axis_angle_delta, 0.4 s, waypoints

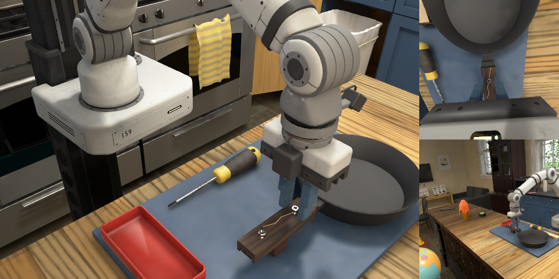R 681 -102 82, 1 -1 -100, 100 -8 1, 24. Camera 895 -503 508, -57 59 -58, 72 70 0

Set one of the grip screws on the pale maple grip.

gripper: 1.5
